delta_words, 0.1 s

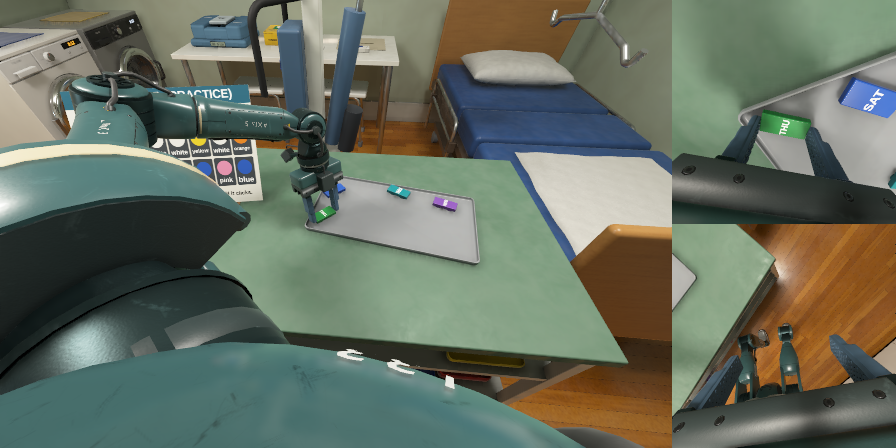R 372 155 38, 0 100 0, 71 0 -71, 110. L -30 473 487, 13 98 -16, 79 -1 62, 58. Base. Head 45 47. Camera 500, 0 73 68, 100 0 0

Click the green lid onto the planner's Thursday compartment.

R right 0 L down 1 away 1 close 10 B500500500
